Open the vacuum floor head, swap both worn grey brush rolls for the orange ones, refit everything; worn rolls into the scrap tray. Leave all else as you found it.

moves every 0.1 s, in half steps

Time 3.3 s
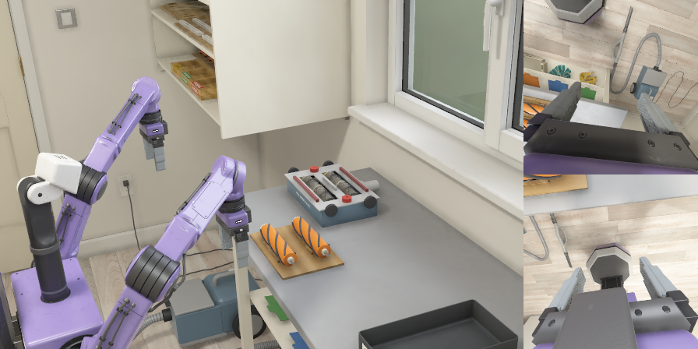C523 R469711611500600500541500409094e434675537 L409687712500600500459500591094e376670646

hold
R500498500 L500498500
R500490500e500490500 L500490500e500490500
R500480500e500480500 L500480500e500480500
R500468500e500466500 L500468500e502466500
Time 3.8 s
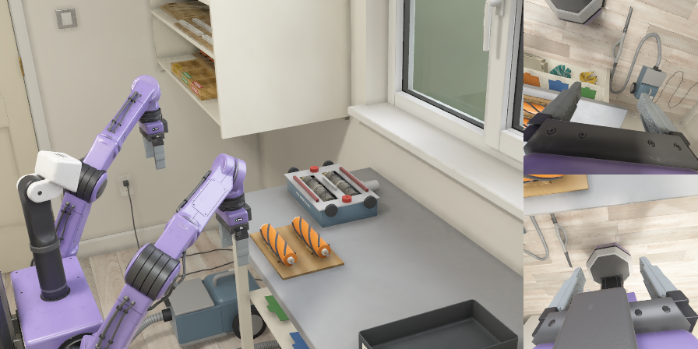C523 R469709611500600500541500409094e434674537 L409685713500600500459500591094e376669646

R500458500e500456500 L500456500e502456498
R500446500e500448500 L500446500e500448500
R500436500e498442502 L500436500e495442505
R498432500e496442503 L500432500e493440507
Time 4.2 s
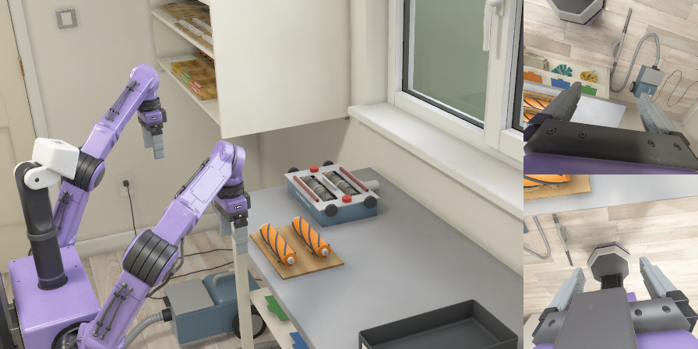C523 R469700611500600500541500409094e434666538 L409676712500600500459500591094e376661646

R498434500e496442503 L498434500e493440507
R500440500e498444502 L498440500e496442503
R502442500e500444500 L500442500e498444500
R502444500e500444500 L502442498e500444500
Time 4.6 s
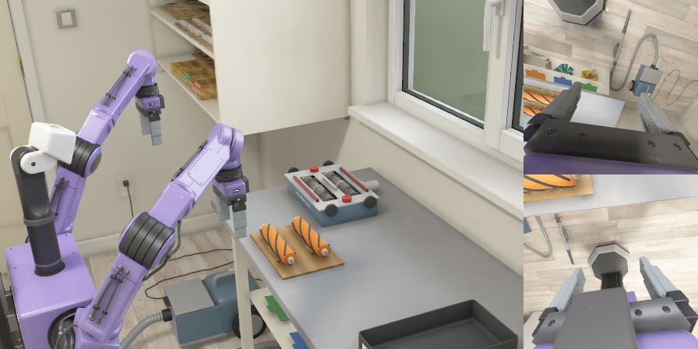C523 R469690611500600500541500409094e433656538 L409666713500600500459500591094e375652647

R500446500e500444498 L502444498e502444498
R498444500e500444500 L500444500e500444500
R498446500e500444498 L500446500e502444498
R500444500e500444500 L500444500e500444500
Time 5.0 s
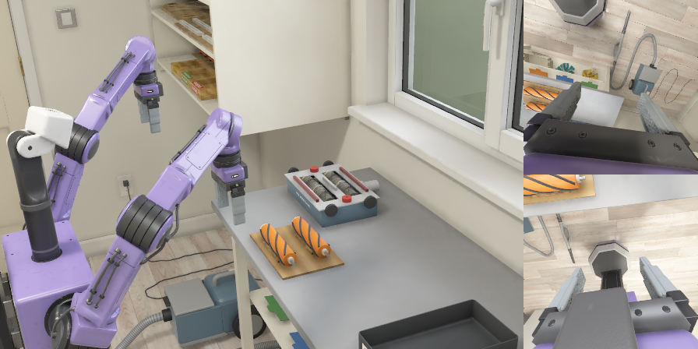C523 R469681611500600500541500409094e433647538 L409657712500600500459500591094e375643647

R500442500e500444500 L500442500e500444500
R502444498e500444500 L500444500e500444500
R500442498e500444500 L500444500e500444500
R500446500e500444498 L500448500e502446498
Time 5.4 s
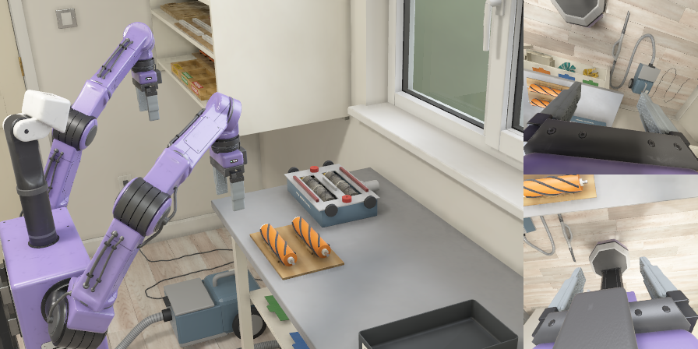C523 R469671611500600500541500409094e433638538 L409648712500600500459500591094e375633647

R500446500e500444500 L500446500e500444498
R500446500e500444500 L500446500e500444498
R500442500e500444500 L500442500e498444502
R500444500e500444500 L500442500e500444500
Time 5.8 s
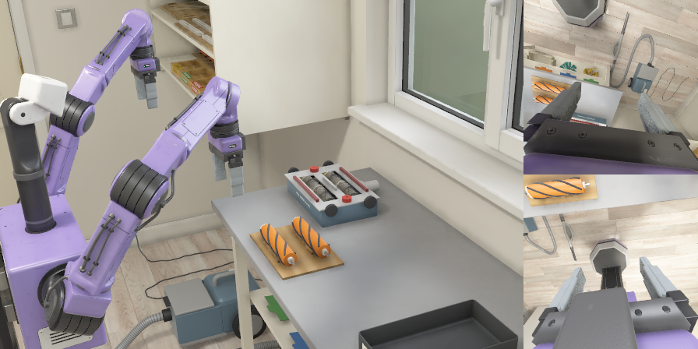C523 R469664611500600500541500409094e433629538 L409640712500600500459500591094e375624647

R500444500e500444500 L500442500e500444500
R500444500e500444500 L498444500e500444500
R500444500e500444500 L500446500e500444498
R500444500e500444500 L500444500e500444498
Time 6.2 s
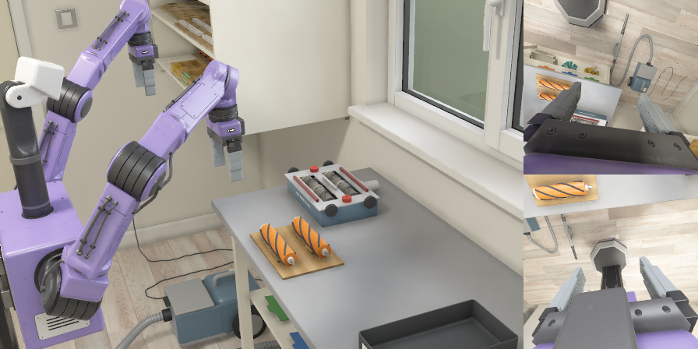C523 R469653611500600500541500409094e433620538 L409630713500600500459500591094e375615647

R498448500e502444498 L500448498e503446495
R500454500e503446495 L500454498e507448493
R500464500e505456495 L500466500e508458490
R500478498e503470495 L500476500e507470495
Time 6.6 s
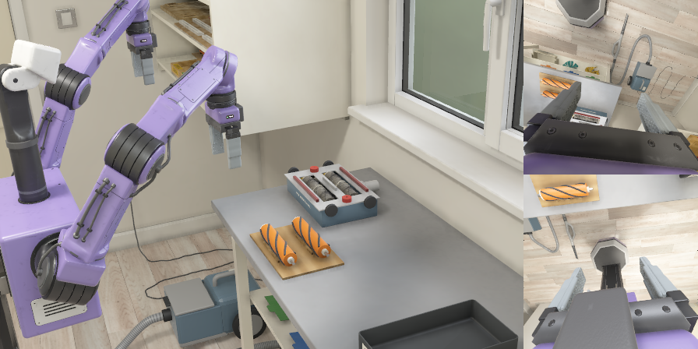C523 R469646611500600500541500409094e434611538 L409622712500600500459500591094e375606646

R500490500
R500496500
hold
hold
B500500502
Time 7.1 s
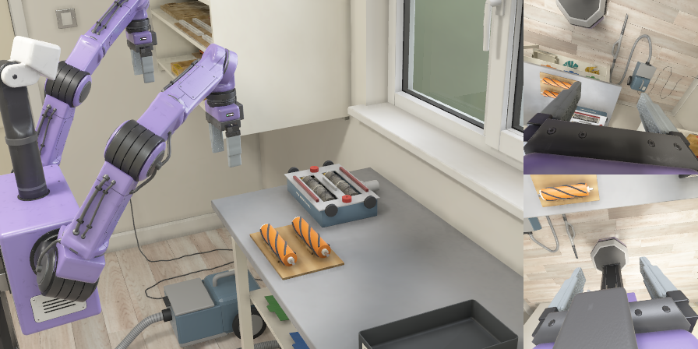C523 R469645611500600500541500409094e434609537 L409622712500600500459500591094e376605645

B500500510
B500500524
R498498502 L496500503 B500500540
B500500553
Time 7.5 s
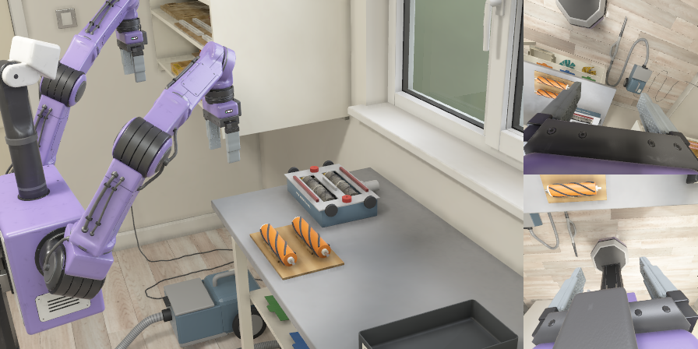C523 R468645617500600500546500411094e436609542 L402621715500600500454500589094e372605647

B500500564
R496500503 B500500572
R498500502 B500500579
L498498498 B500500581
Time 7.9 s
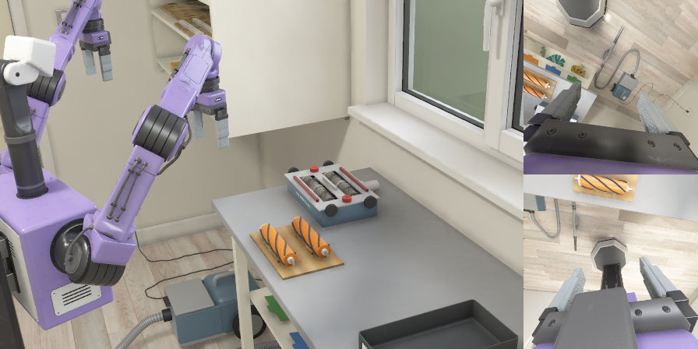C523 R457645642500600500565500424094e442609559 L371622723500600500435500576094e360605649

B500500582
L496500501 B500500578
B500500573
B500500564
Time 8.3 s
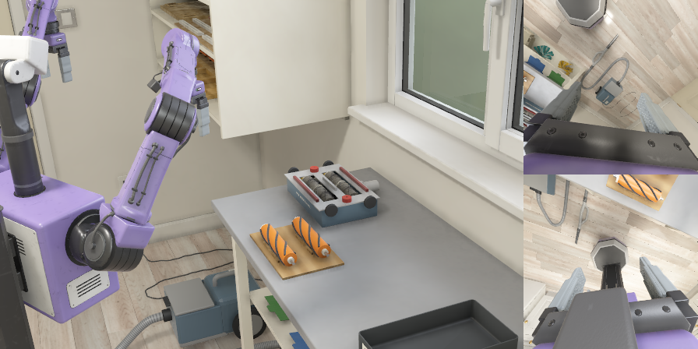C523 R444645661500600500578500437094e445609579 L344622724500600500422500563094e345605649

L504498497 B500500554
B500500541
R504500497 B500500527
L504500499
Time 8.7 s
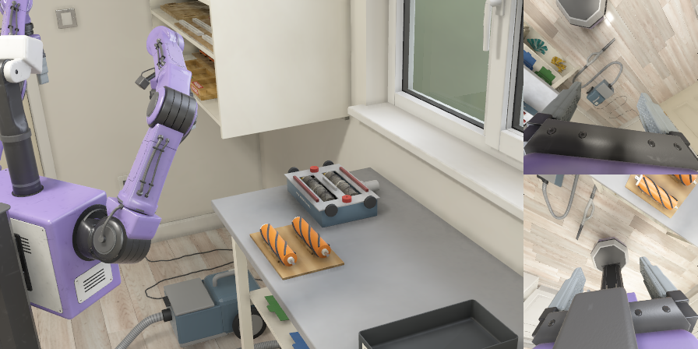C523 R433645672500600500585500448094e445609591 L326622722500600500415500552094e337605648

R505500495 L506500499 B506500497
B515500484
B528499472
L510502508 B539499462
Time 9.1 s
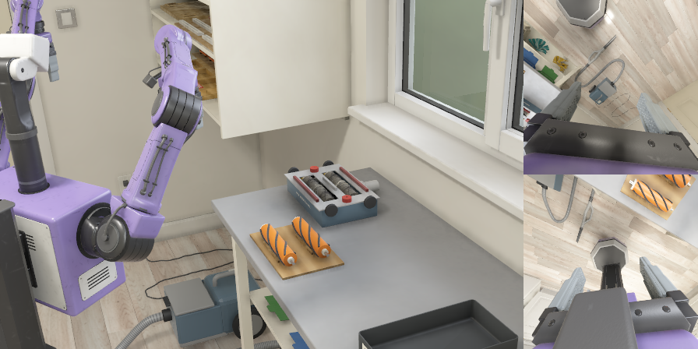C523 R441645673501600500582500443094e448609592 L336621728501600500417500556094e342605653

B549498454
R507502505 L509502506 B557497447
B564496438
B569496435
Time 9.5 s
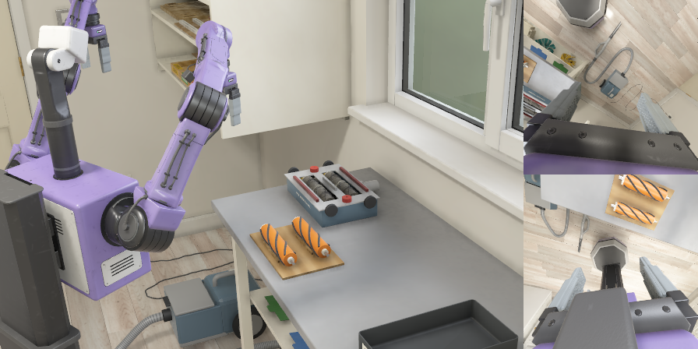C523 R468645677500600500573500431094e461609595 L374622748500600500427500568094e364605671

B572496433
R504502499 L504500501 B573496432
B573495432
B569496435
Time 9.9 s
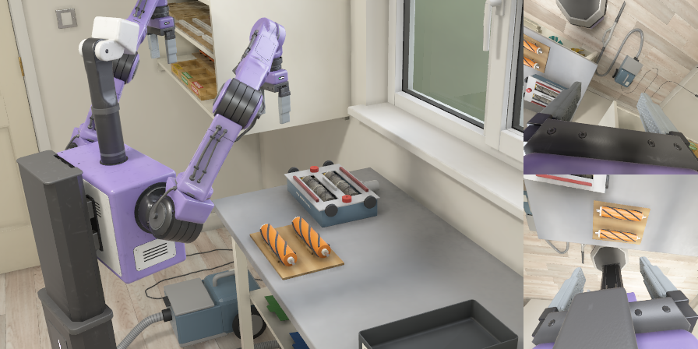C523 R501645677500600500559500419094e479609598 L423622765500600500441500581094e398605690

B564496440
B556497448
B548497455
B538498466
